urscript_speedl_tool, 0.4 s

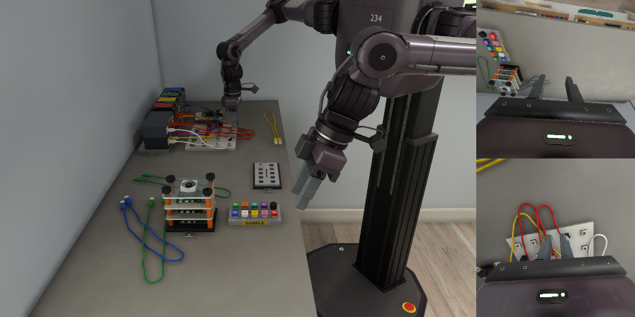R -29 570 1367, 3 100 -1, -15 0 -99, 17. L 105 392 584, -38 93 0, 0 -1 -100, 40. Base. Camera 640, -1 47 88, 100 3 0

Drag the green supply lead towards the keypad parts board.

speedl(in_tool([-0.030, 0.035, -0.008, -0.03, 0.16, 0.33]), a=5) # right
rq_move(202) # right
speedl(in_tool([0.000, -0.001, -0.001, 0.00, 0.00, 0.00]), a=5) # left
rq_move(162) # left
set_base([0.000, 0.000, 0.000])
